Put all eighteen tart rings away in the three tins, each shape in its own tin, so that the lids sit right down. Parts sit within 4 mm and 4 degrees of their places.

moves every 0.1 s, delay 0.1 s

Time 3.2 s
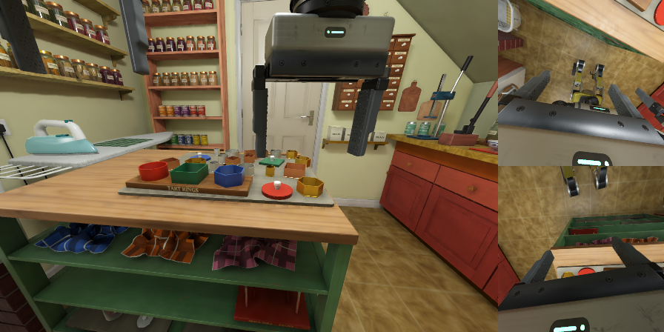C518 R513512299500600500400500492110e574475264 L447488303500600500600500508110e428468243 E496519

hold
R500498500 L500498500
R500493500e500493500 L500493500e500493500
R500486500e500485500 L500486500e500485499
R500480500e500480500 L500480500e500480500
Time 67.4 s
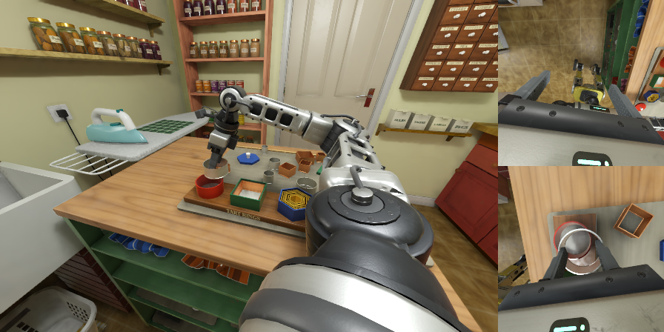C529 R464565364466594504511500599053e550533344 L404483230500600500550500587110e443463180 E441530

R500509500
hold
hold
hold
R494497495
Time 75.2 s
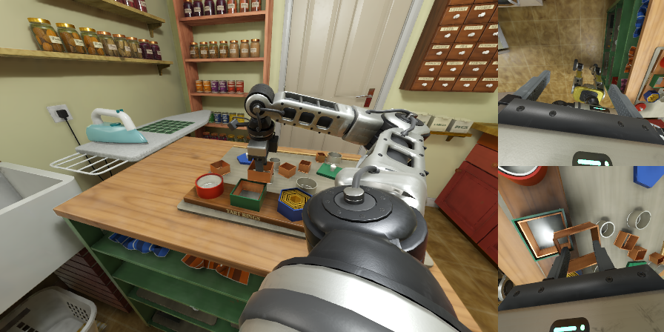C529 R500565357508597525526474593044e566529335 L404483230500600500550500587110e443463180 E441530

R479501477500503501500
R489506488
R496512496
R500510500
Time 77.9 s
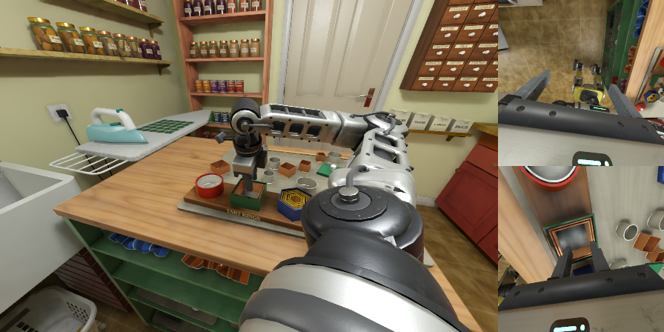C529 R498571352507597523527476593034e565528336 L404483230500600500550500587110e443463180 E441530

R531500511495493500500e524494476
R527500509495494500500
R526501509495495500500
R527501509496495500500
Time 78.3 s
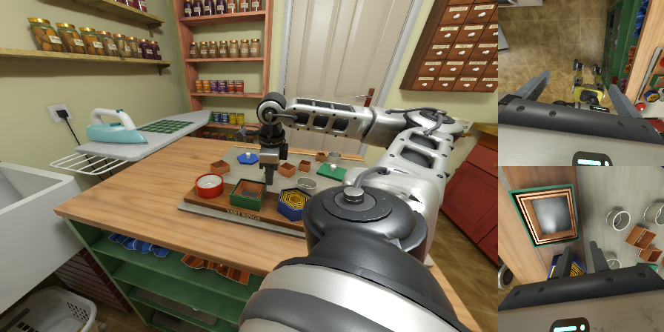C529 R511570356505599515518484597034e576525325 L404483230500600500550500587110e443463180 E441530

R527500509496494500500
R527500509496494501500
R528501510495494501500
R536507512494492501500
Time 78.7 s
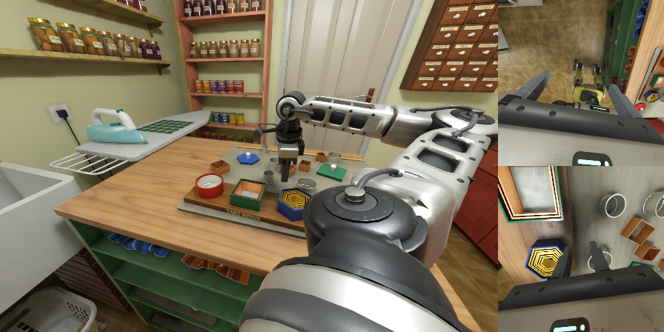C529 R525571361503600508508491599034e583523316 L404483230500600500550500587110e443463180 E441530

R544513515492490501500e509503486
R541515514493491501500
R532514511495492501500
R519509506497495501500
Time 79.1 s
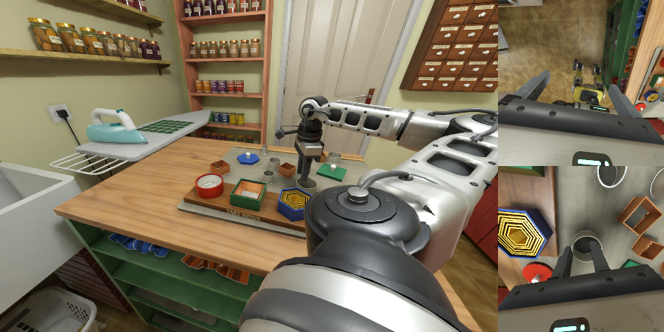C529 R540575367501600499497501600034e585523312 L404483230500600500550500587110e443463180 E441530

hold
hold
hold
hold
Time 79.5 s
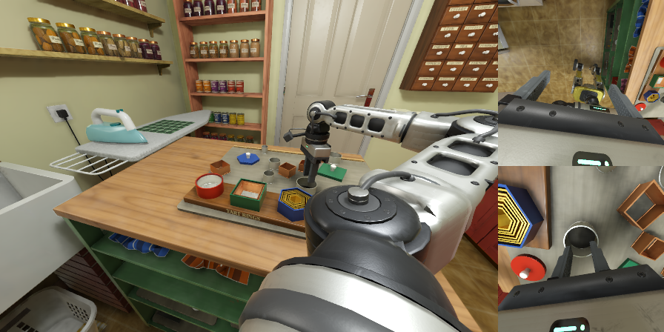C529 R544578368500600496493504600034e586524311 L404483230500600500550500587110e443463180 E441530

R500514500
R500526500
R500523500
R499513500500500499511
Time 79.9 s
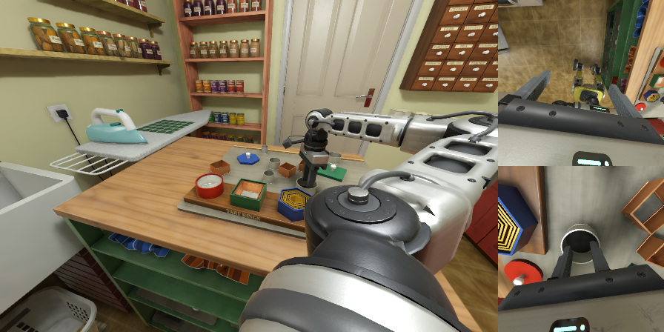C529 R544585368500600496493504600034e586524311 L404483230500600500550500587110e443463180 E441530

hold
R500501500500500500500
hold
hold
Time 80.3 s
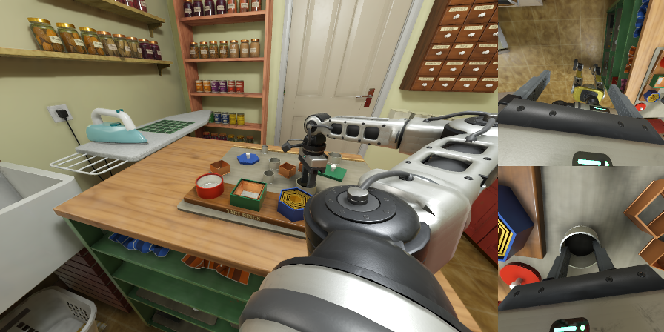C529 R544586368501600497493503600044e586524312 L404483230500600500550500587110e443463180 E441530

hold
R500478500e501499498
R498458500e499498501
R487463499500498500500
R473480497500495500500
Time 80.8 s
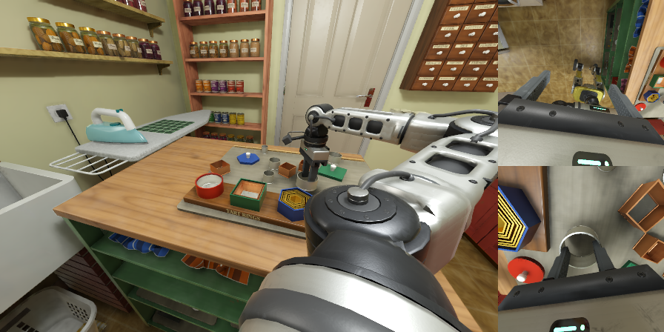C529 R544577368501600497493503600044e586523311 L404483230500600500550500587110e443463180 E441530

R459487497500492500500
R450487496500491500500
R446488496500490500500
R445490496499490500500
